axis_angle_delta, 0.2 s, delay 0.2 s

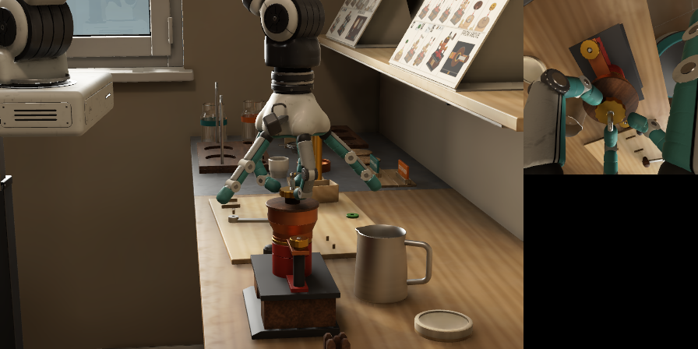R 516 -364 184, 0 -1 -100, -31 95 -1, 43, tips 0 -29 132, 113 -37 129, 18 24 133, -17 23 133, -112 -37 129. Base. Camera 471 -1559 488, 0 97 -22, 100 0 -1

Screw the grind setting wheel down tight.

position: 0.0 0.0 -0.1; rotation: 0.00 0.01 1.00 21.9; gripper: 3.3; thumb: 0.0 0.5 0.1; index: 0.0 0.0 0.0; middle: -0.3 -0.4 0.0; ring: 0.3 -0.4 0.0; little: 0.0 0.1 0.0
base: 0.0 0.0 0.0
